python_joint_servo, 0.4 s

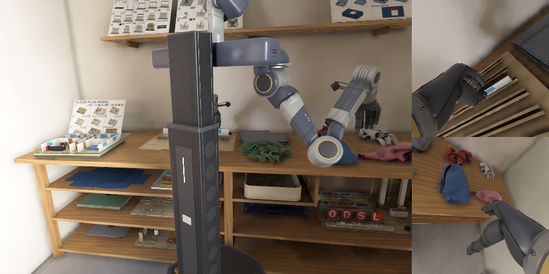R joints 94 47 -43 110 61 -103 -15, 352 -462 223, 0 0 -100, 100 0 0, 96, tips 15 -12 123, 21 106 124, 4 106 125, -13 107 122, -28 104 102. L joints 36 35 -18 77 4 -74 11, 573 427 76, 0 0 -100, -88 -48 0, 14, tips 15 -33 124, 24 -61 125, 7 -61 126, -10 -40 66, -22 -39 60. Torso joints 557. Base. Camera -788 -646 477, 73 63 -26, 65 -76 -3
right.servo_j([1.633, 0.813, -0.747, 1.927, 1.062, -1.789, -0.268])
right.gripper.move(0.096)
right.move_thumb(0.015, -0.012, 0.123)
right.move_index(0.021, 0.106, 0.124)
right.move_middle(0.004, 0.106, 0.125)
right.move_ring(-0.013, 0.107, 0.122)
right.move_little(-0.028, 0.104, 0.102)
left.servo_j([0.630, 0.609, -0.310, 1.352, 0.064, -1.296, 0.190])
left.gripper.move(0.014)
left.move_thumb(0.015, -0.033, 0.124)
left.move_index(0.024, -0.061, 0.125)
left.move_middle(0.007, -0.061, 0.126)
left.move_ring(-0.010, -0.040, 0.066)
left.move_little(-0.022, -0.039, 0.060)
torso.move(0.557)
base.move(0.000, 0.000, 0.000)

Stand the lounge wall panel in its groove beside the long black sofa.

left.servo_j([0.631, 0.579, -0.310, 1.327, 0.056, -1.235, 0.189])
left.move_thumb(0.015, -0.032, 0.124)
left.move_index(0.024, -0.060, 0.125)
left.move_little(-0.021, -0.039, 0.059)
